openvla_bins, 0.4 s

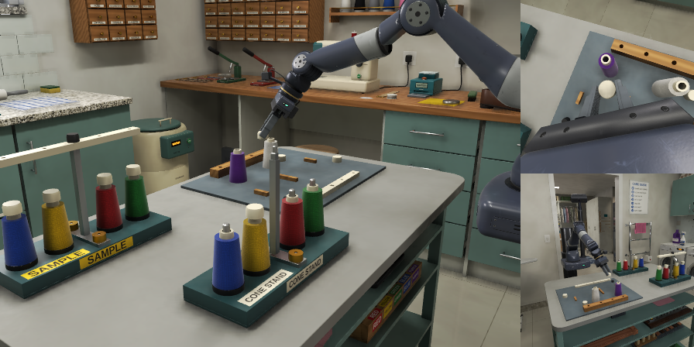R 11 -120 1408, -55 80 25, -2 -31 95, 30. Base. Camera 1274, -1 -95 -31

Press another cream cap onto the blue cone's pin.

97 144 49 127 106 121 0 128 128 128
